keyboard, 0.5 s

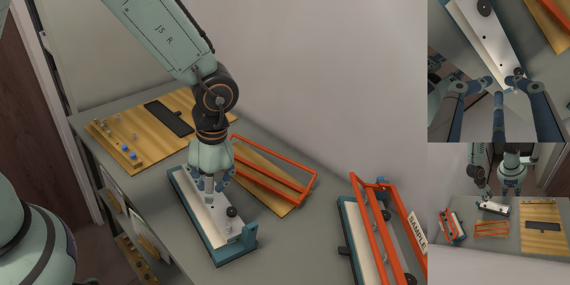R 4 484 431, 0 100 -2, 84 -1 -55, 26, tips 0 -21 146, 18 10 147, -18 11 147. Base. Camera 614, 2 63 78, 100 -3 0

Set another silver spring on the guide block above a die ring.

> a71 r3 w90 e1
